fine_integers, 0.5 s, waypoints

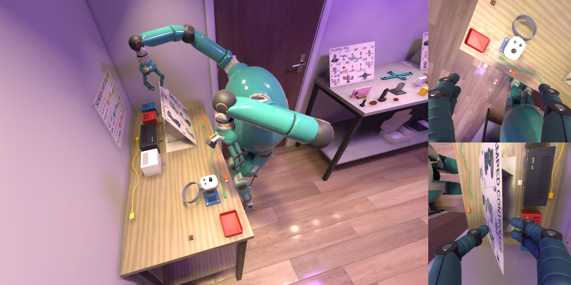R 512 -136 334, -15 -2 -99, 98 11 -15, 35, tips 0 -27 145, 12 26 146, -12 26 146. L 224 440 295, 0 0 -100, 53 -85 0, 126, tips 0 75 145, 12 -74 147, -12 -74 147. Base. Camera 309 925 837, -7 -72 -69, -99 15 -7
51187,-13576,33351,-20226,-22636,1695,3503,0,-2651,14507,1152,2562,14624,-1151,2563,14624,22440,43987,29485,30169,8648,-15,12610,0,7514,14545,1152,-7403,14656,-1151,-7404,14655,0,0,0

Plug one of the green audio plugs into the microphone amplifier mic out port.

50720,-13021,27037,-19535,-21455,3428,1037,0,-1542,14205,1152,1634,14431,-1151,1634,14431,22491,43960,29483,30172,8649,-21,12610,0,7514,14545,1151,-7403,14656,-1152,-7404,14655,-14,17,0
